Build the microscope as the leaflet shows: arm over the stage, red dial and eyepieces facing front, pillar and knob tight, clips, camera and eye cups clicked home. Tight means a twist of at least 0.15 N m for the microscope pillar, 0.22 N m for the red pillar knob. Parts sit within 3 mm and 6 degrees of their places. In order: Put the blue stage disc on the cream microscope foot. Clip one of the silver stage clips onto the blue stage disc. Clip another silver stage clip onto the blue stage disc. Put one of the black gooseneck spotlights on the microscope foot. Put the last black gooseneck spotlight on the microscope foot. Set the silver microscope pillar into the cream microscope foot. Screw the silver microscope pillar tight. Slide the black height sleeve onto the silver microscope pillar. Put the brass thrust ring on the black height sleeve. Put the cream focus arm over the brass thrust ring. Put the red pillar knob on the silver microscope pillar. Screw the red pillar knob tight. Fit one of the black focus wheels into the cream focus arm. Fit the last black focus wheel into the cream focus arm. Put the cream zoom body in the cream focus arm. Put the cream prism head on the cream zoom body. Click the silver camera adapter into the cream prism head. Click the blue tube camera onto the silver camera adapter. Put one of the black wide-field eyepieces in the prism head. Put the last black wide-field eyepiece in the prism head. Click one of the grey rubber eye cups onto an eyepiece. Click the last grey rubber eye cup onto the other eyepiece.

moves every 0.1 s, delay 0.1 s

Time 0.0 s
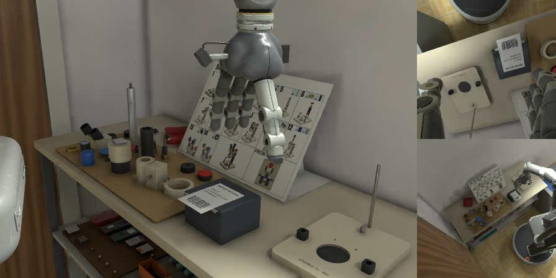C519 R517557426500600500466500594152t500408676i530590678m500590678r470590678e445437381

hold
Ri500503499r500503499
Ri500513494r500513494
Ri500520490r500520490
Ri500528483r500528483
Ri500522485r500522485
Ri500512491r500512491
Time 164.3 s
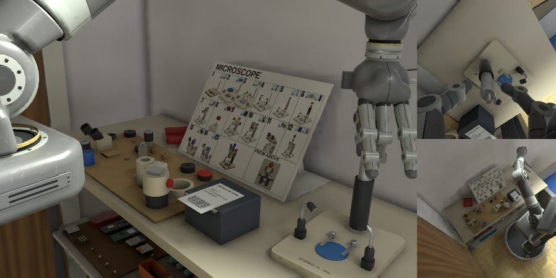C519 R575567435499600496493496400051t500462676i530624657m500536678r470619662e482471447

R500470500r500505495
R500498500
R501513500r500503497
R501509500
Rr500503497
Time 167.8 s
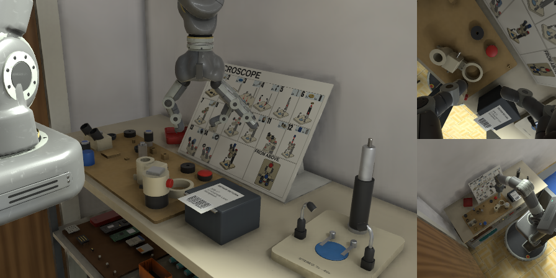C519 R491574490499600499600501504055t500455672i530624657m500533660r470625657e436441441

R451511531501472501500t500510491m500496499
R451511531501472500500t500509500i500496504m500487495r500496503
R451511531501472500500t500497502i500501500m500501500r500500499
R451511531502472501500t500498497m500504501r500501499
R451511531502473501500t500499497i500501499m500503502
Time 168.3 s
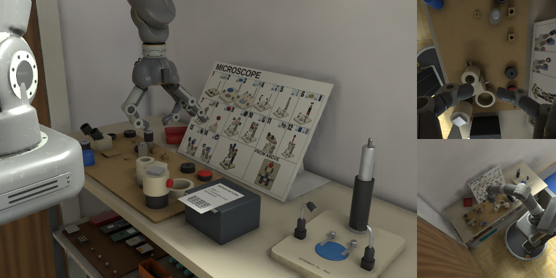C519 R464580507500600499583501556039t500466662i530624658m500528658r470623658e429442446

R452511532501473500500t500500497i500501499m500503501
R451511532501472500500i500502498
R451511531501472500500t500500499
R452511531502472500500
R450511531502472501500i500503497
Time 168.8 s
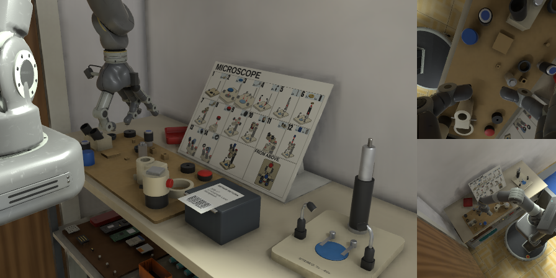C519 R437587525500600500542500591044t500465658i530623659m500532660r470625657e423447455

R451511531501473500500
R451511531501472500500
R452511531501472500500
R455512529502474500500
R460513526502478500500
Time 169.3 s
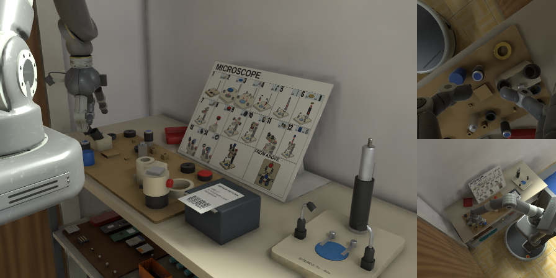C519 R410593542500600501489499599044t500465658i530622659m500533660r470625657e417457467

R469515519501483500500
R482517512501489500500
R491514506501495500500
hold
R500501499501500501500
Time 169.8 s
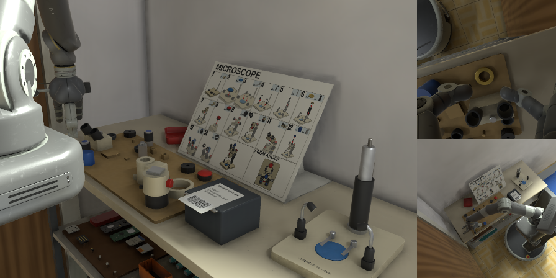C519 R398601550500600502466499594044t500465658i530622659m500533660r470625657e412467475

hold
R501500500
R500507500e495503502
R498520498e493510507
R497526498e496513510
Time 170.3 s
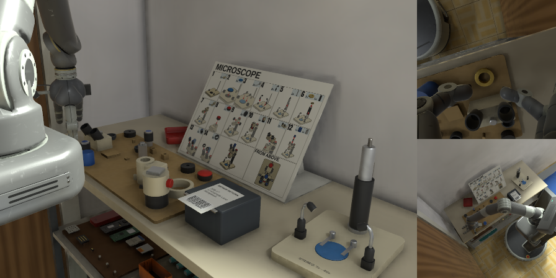C519 R398603550499600502466497594044t500465658i530622659m500533660r470625657e412467475

R499523499e498512509
R500515500e499509506
Re500504502
hold
hold
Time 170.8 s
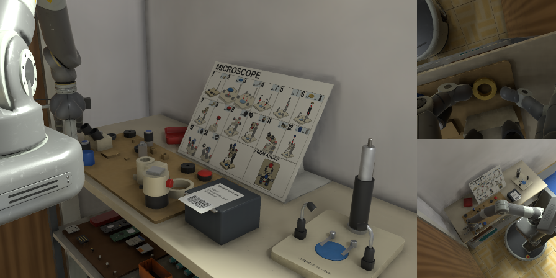C519 R397612550499600502466498594044t500465658i530622659m500533660r470625657e410473479

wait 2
Rt500506500i500502498m500496500
Rm500495500
Rt500506500m500495500
Rt500499500m500495500
Rm500495500
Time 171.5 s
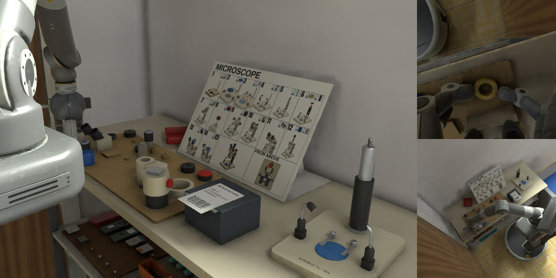C519 R397612550499600502466497594035t500470658i530621660m500528660r470625657e410473479

Rm500495500
Rt500501500m500499500
Rt500504499i500501499m500496498r500497503
Rt500507498i500497502m500493497r500493506
Rt500507497i500494505m500491496r500493506
